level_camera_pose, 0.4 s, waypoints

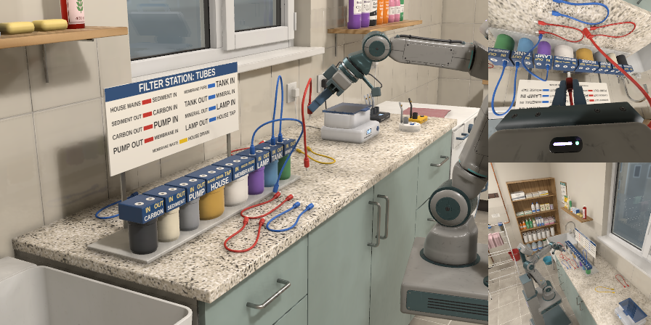R 179 321 1739, -69 71 14, -20 1 -98, 13. Base. Camera 1523, -1 26 96, 100 2 0
R545580685431571514480501402013 B500500500

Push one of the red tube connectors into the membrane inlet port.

R545580684431571514480501402000
